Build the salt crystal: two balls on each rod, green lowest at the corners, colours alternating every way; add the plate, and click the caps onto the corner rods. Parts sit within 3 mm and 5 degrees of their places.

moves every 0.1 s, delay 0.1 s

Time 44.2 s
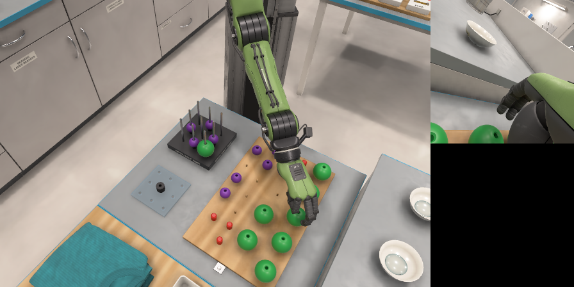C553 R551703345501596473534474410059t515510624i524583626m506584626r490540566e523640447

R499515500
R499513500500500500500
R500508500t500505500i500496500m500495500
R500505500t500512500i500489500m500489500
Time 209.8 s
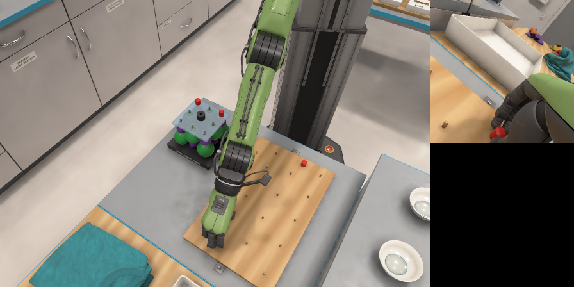C553 R501712330494599487459486410010t515532624i524557625m507558626r490540563e531640424

R497474509500503500500
R493471520500506499500
R490473531500509498500
R486475541500512498500
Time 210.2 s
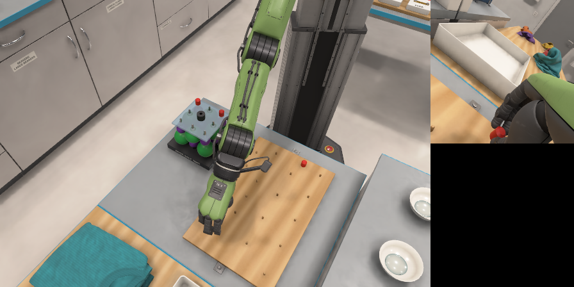C553 R499701336494599488454487412010t515532624i524557625m507558626r490540563e529647433

R484477546501514497500
R483480548501516496500
R483482547501518496500
R483485546502519496500
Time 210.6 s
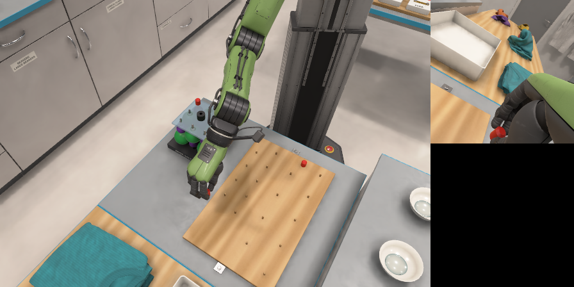C553 R492692356496599489435489424010t515532624i524557625m507558626r490540563e521653451

R483488544502519497500
R484490542502520497500
R485491540502520498500
R485491539502520499500
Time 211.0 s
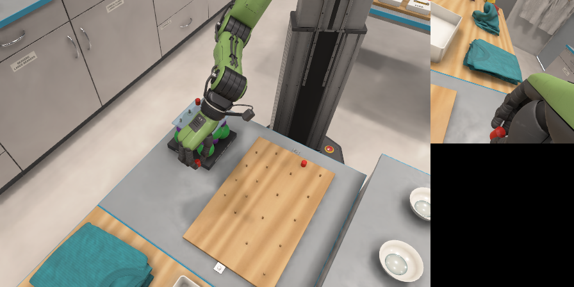C553 R486686374498600492416494446010t515532624i524557625m507558626r490540563e512653465

R486492539502520500500
R486492540502520501500
R485493542502519503500
R484494545502518505500
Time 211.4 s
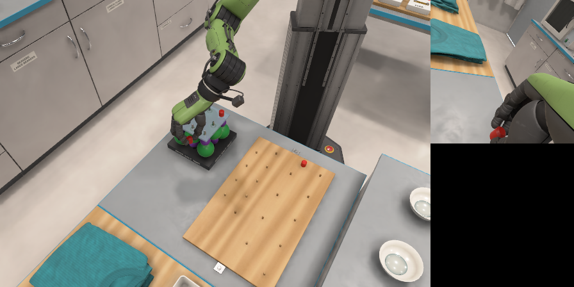C553 R480683392496600494404494471010t515532624i524557625m507558626r490540563e504649474

R484495546502516506500
R487497538502512505500
R491500526502507504500
R495501512t501503500m500498499r500500499
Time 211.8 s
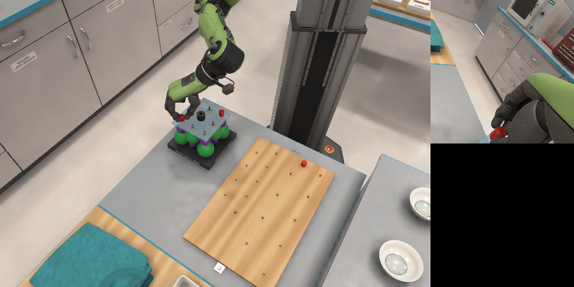C553 R474681409487599498401487491010t515532624i524557625m507558626r490540563e496643485

hold
R500500500
hold
hold
